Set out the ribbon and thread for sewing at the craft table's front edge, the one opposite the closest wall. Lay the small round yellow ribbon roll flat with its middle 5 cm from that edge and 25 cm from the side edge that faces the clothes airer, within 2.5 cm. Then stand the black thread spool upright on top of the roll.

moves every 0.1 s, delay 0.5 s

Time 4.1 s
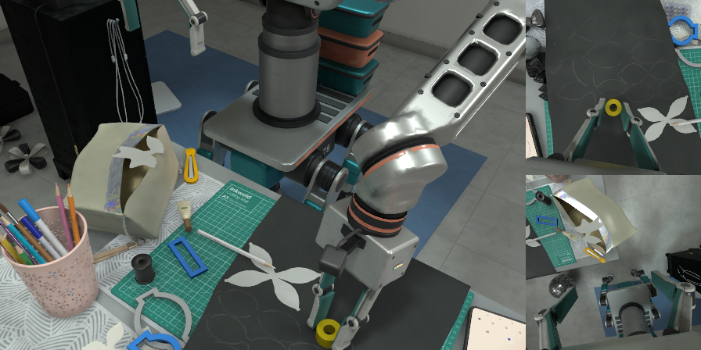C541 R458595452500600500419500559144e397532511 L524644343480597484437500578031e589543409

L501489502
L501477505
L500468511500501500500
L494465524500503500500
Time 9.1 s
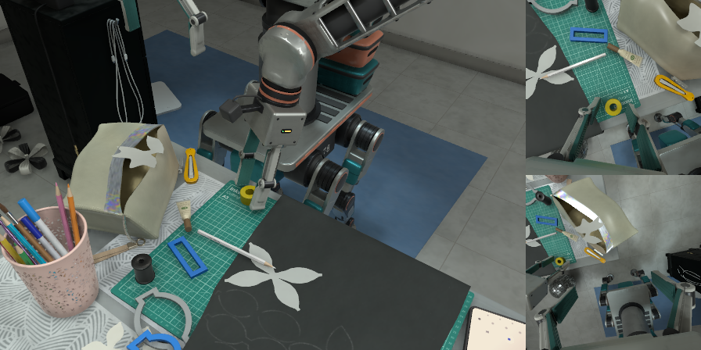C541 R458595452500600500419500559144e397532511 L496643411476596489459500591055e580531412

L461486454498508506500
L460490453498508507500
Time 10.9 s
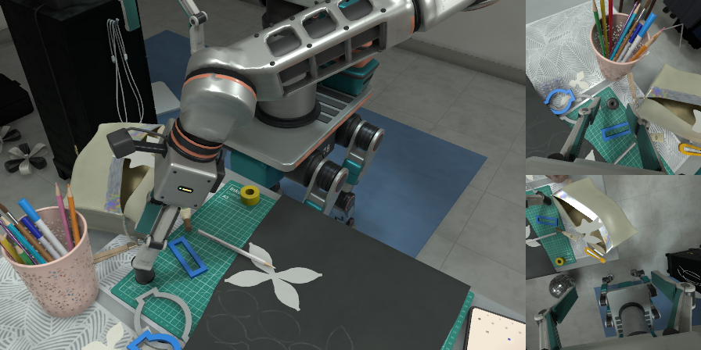C541 R458595452500600500419500559144e397532511 L460630368455589493485500599055e563546405

L496519499
L495525499500499501500
L494525499
L495521500
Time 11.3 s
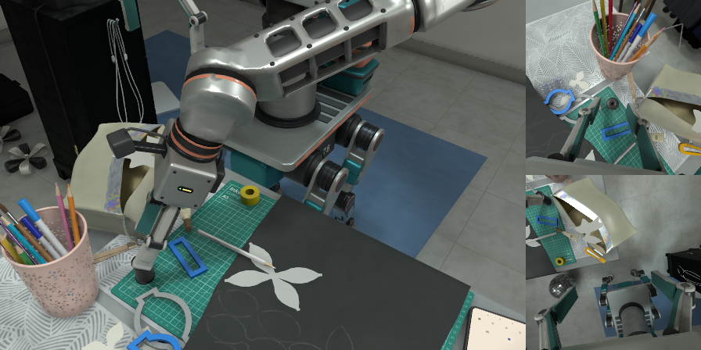C541 R458595452500600500419500559144e397532511 L460630368456589493485500599055e563547405

L496514500500500500500
L498509500
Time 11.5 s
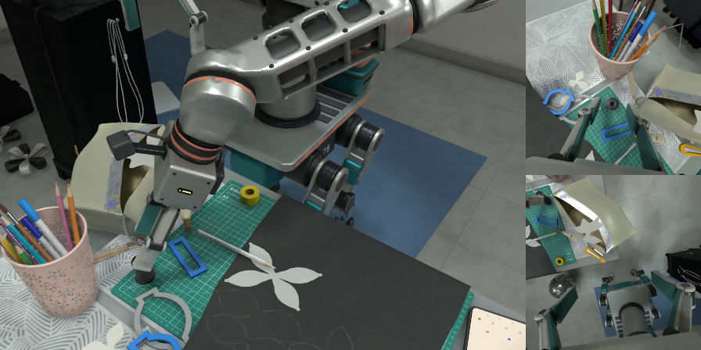C541 R458595452500600500419500559144e397532511 L460631368455589493485500599055e563547405

L499505500
hold
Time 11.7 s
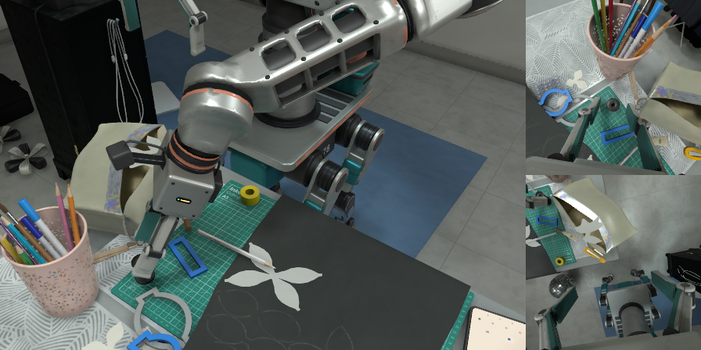C541 R458595452500600500419500559144e397532511 L459635368455589493485500599055e561549404

hold
L500500500500500500460
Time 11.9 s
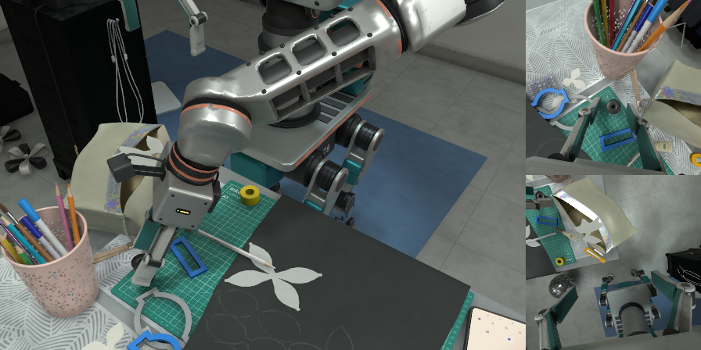C541 R458595452500600500419500559144e397532511 L458639368455589493484500599055e560551404

L500500500500500500460
L500500500500500500460
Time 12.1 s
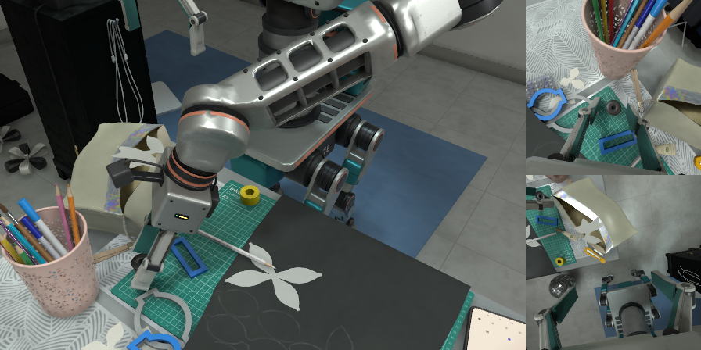C541 R458595452500600500419500559144e397532511 L458641368455589493484500599055e559552404

L500500500500500500465
hold
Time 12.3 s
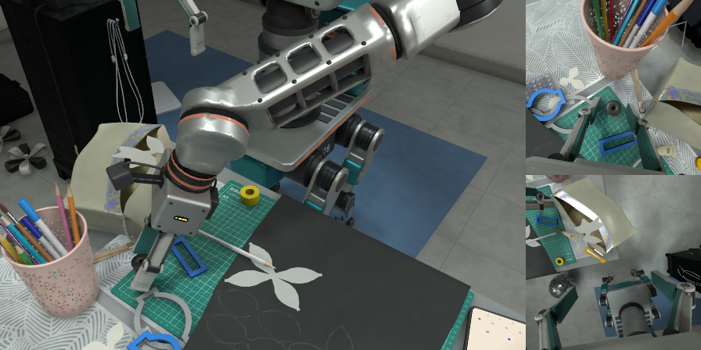C541 R458595452500600500419500559144e397532511 L457642368455589493484500599055e559553404

hold
hold
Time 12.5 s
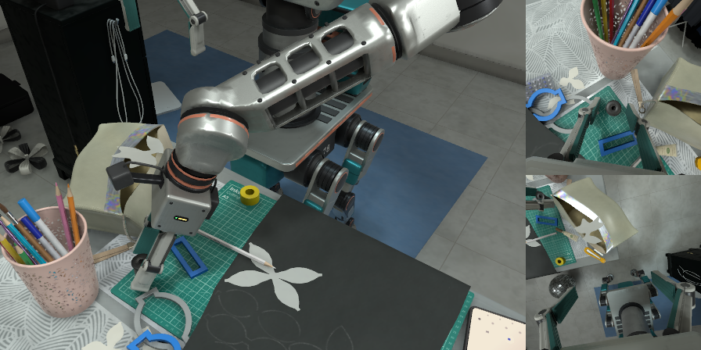C541 R458595452500600500419500559144e397532511 L457642368455589493484500599054e559553404

hold
L501495500
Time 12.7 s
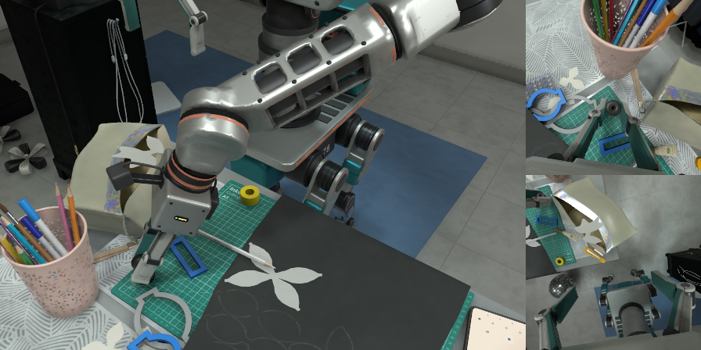C541 R458595452500600500419500559144e397532511 L457642368455589493484500599028e559553404

L503488501
L508476503
L514468508
L523465519
L532468530
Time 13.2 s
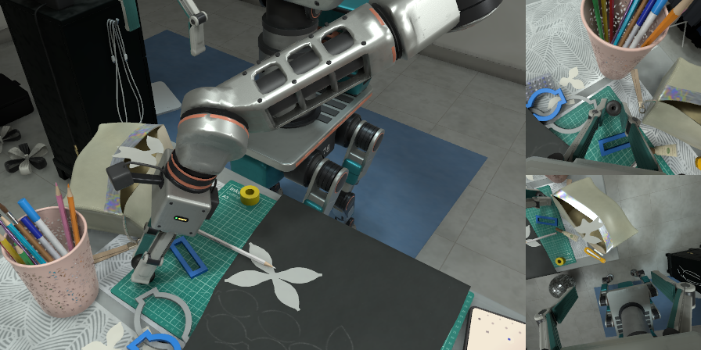C541 R458595452500600500419500559144e397532511 L457642368455589493484500599028e559553404

L539477540e548478510
L542487546e551485511
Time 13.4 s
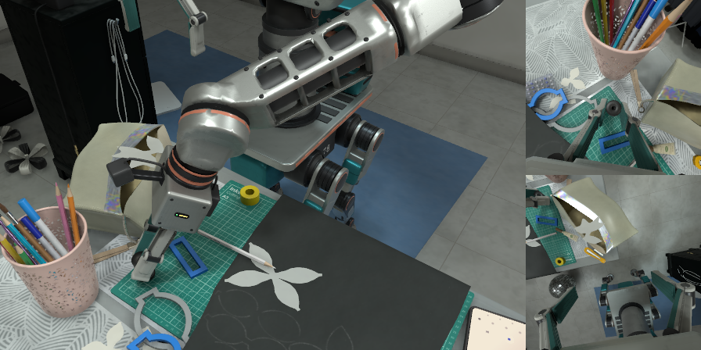C541 R458595452500600500419500559144e397532511 L458640368455589493484500599028e559552404

L543496550
L542500551
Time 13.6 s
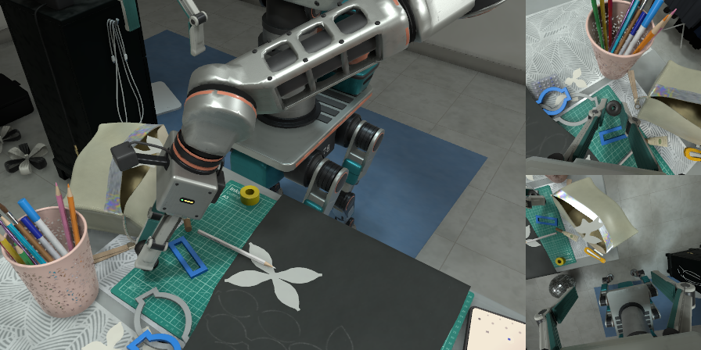C541 R458595452500600500419500559144e397532511 L461634369455589492484500599028e562548404

L542501551
L542502550
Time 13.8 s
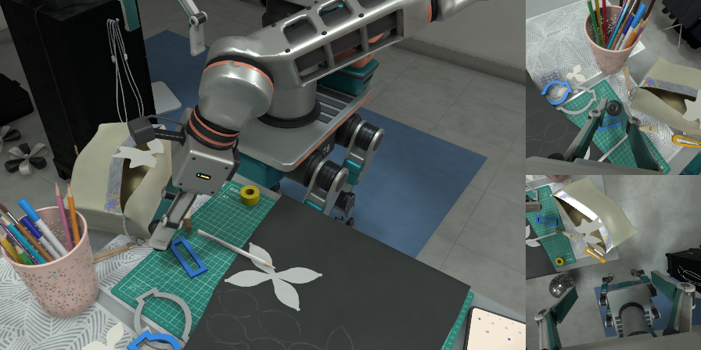C541 R458595452500600500419500559144e397532511 L466628375455589492484501599028e569543406

L540505548e542506514
L535509542e537510512
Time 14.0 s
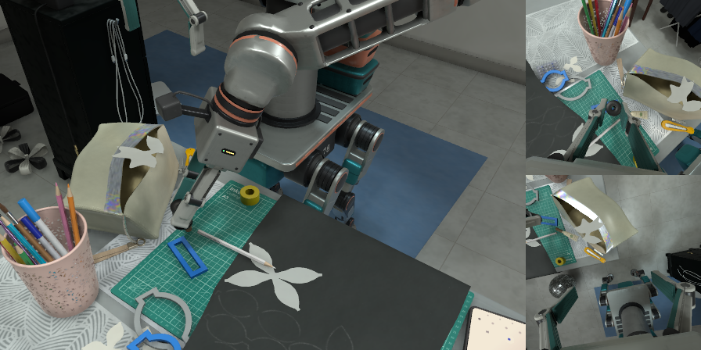C541 R458595452500600500419500559144e397532511 L474626383455589492484501599028e578540408

L525512530e526513507
L514514517e512510502
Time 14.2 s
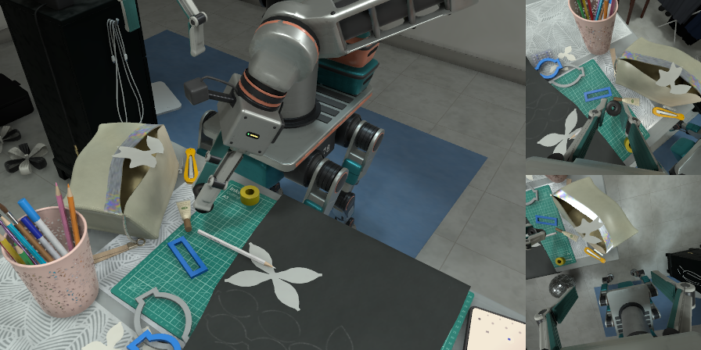C541 R458596452500600500419500559144e397532511 L481626392454589492484500599028e586539410

L506511507e503505500
hold
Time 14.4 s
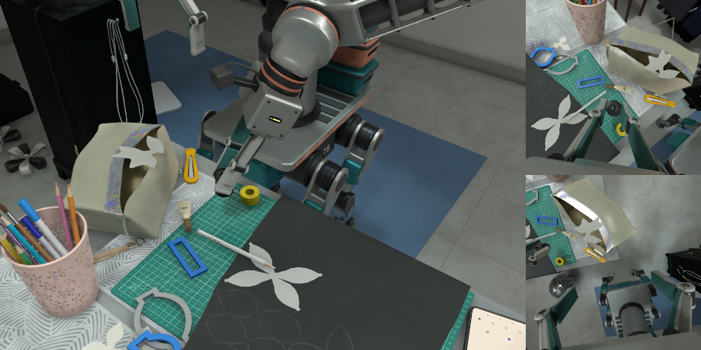C541 R458595452500600500419500559144e397532511 L488626401454589492484500599028e594538413

hold
hold
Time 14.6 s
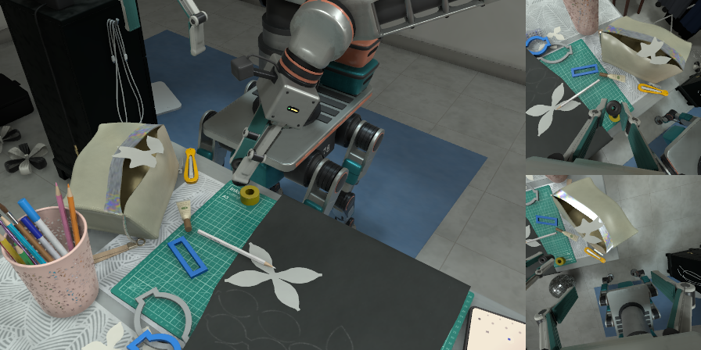C541 R458595452500600500419500559144e397532511 L494627408454589492484500599028e601540415

hold
L500505499
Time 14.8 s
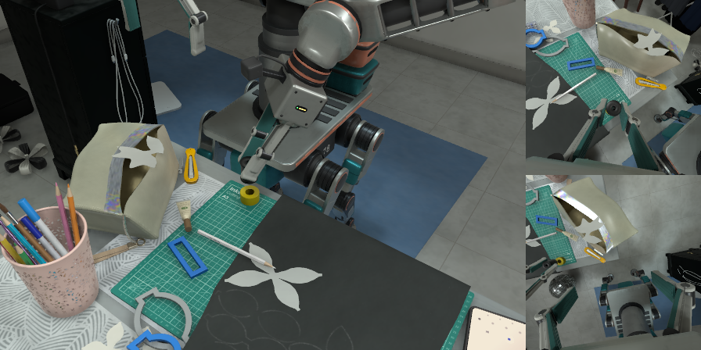C541 R458595452500600500419500559144e397532511 L496630410455589493484500599028e605542416

L500511499
L500515499
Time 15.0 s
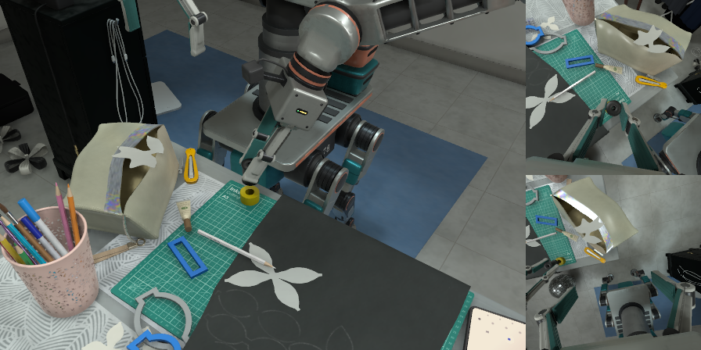C541 R458596452500600500419500559144e397532511 L496631411455589493484500599028e605542416

L499516500
L499513500
L500509500
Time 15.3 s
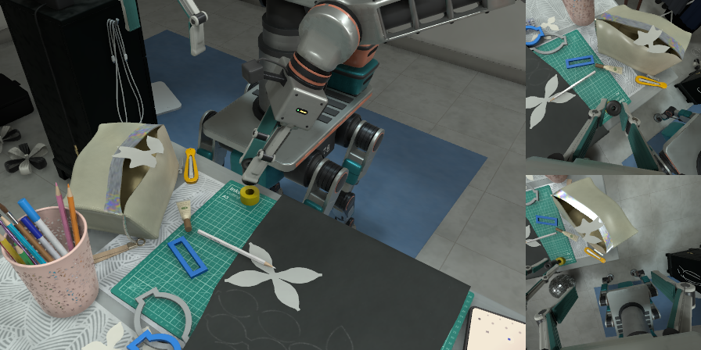C541 R458595452500600500419500559144e397532511 L496631411455589493484500599028e604542416

L500505500
hold
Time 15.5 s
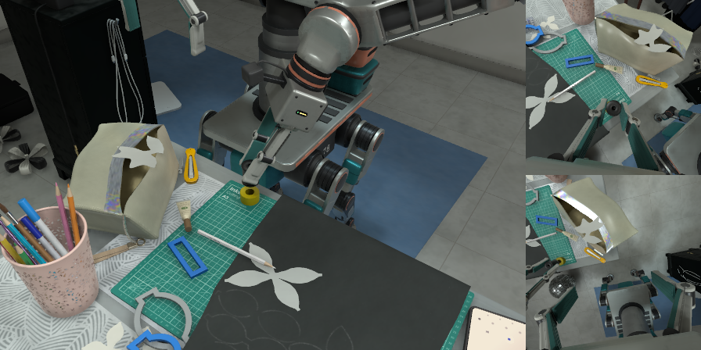C541 R458595452500600500419500559144e397532511 L496632411455589493484500599028e604542415

L500501500
hold
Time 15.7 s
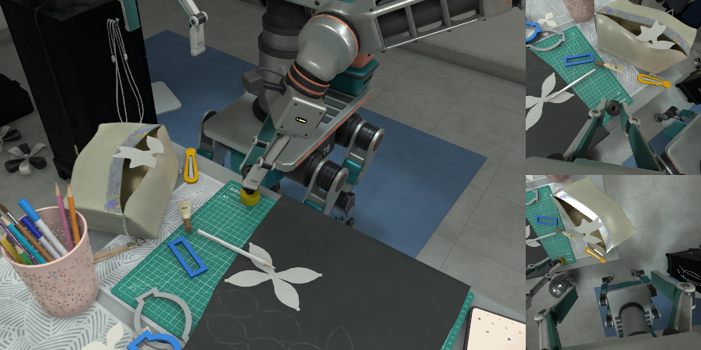C541 R458595452500600500419500559144e397532511 L496635410455589493484500599028e603543415

hold
L500500500500500500527
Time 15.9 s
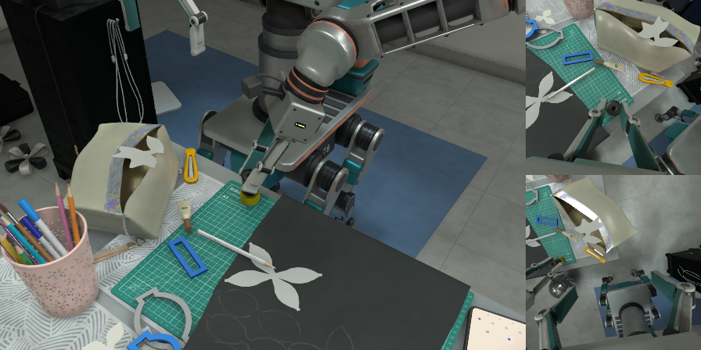C541 R458595452500600500419500559144e397532511 L496637411455589493484500599028e602544414

hold
hold
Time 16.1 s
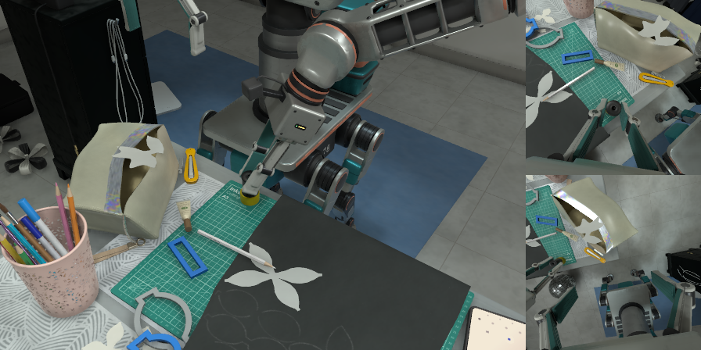C541 R458595452500600500419500559144e397532511 L496637411455589493484500599028e602544414

hold
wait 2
L501498500
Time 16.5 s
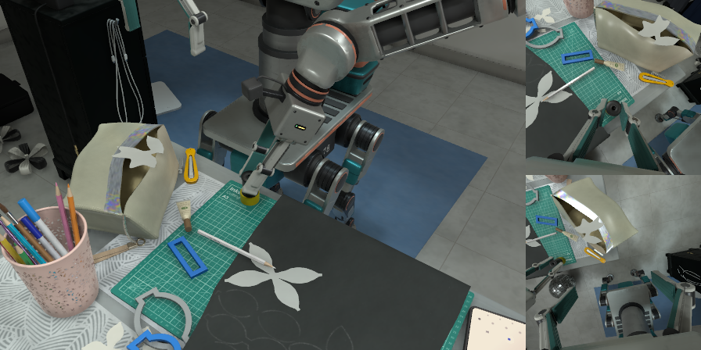C541 R458595452500600500419500559144e397532511 L496637411455589493484500599028e602544414

L502494500
L503486501
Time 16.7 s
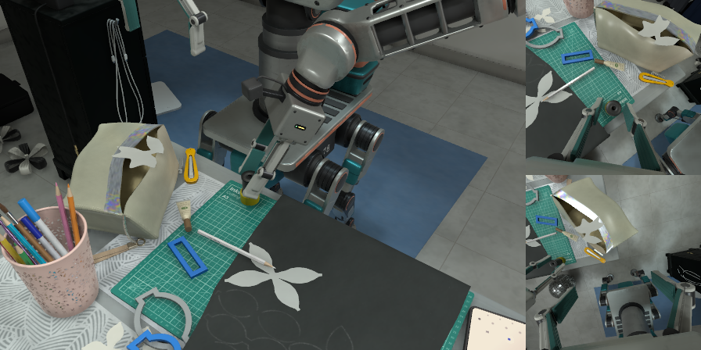C541 R458595452500600500419500559144e397532511 L496637411455589493484500599055e602544414

L505477501
L508466501e518494512
L511457501e522494515
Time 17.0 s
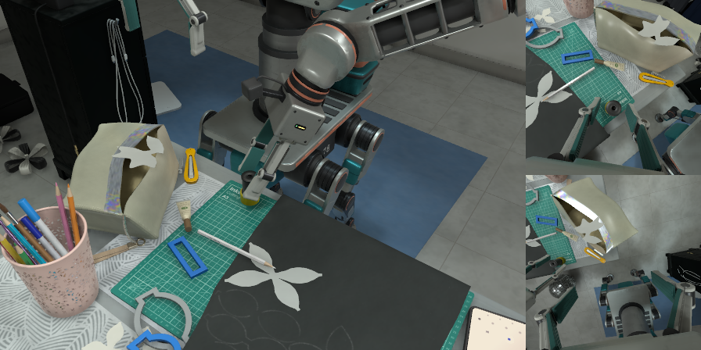C541 R458595452500600500419500559144e397532511 L496637411455589493484500599055e602544414

L511453502e525494516
L510454503e521493515
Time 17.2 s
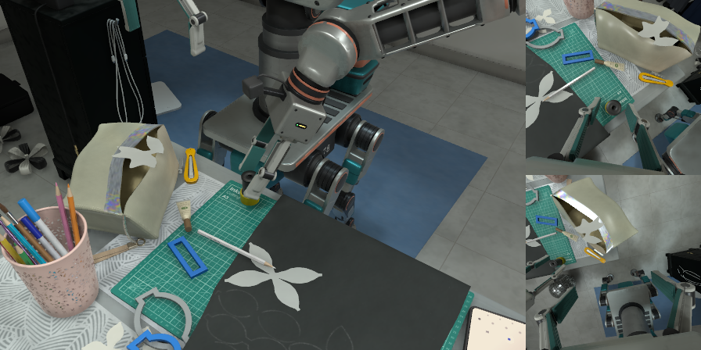C541 R458595452500600500419500559144e397532511 L497636410455589493484500599055e603544414

L508462502
L506473501
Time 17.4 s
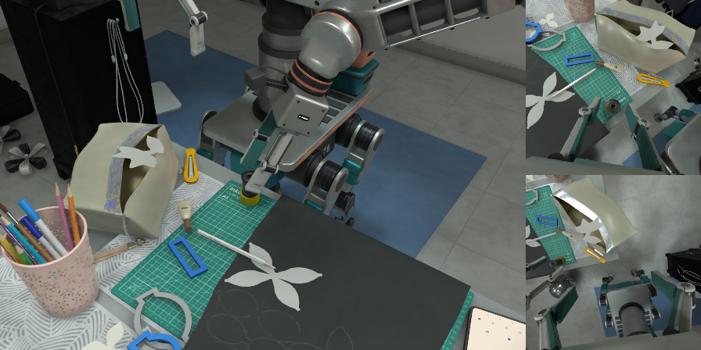C541 R458595452500600500419500559144e397532511 L498632411455589493484500599055e605543416

L504484500
hold
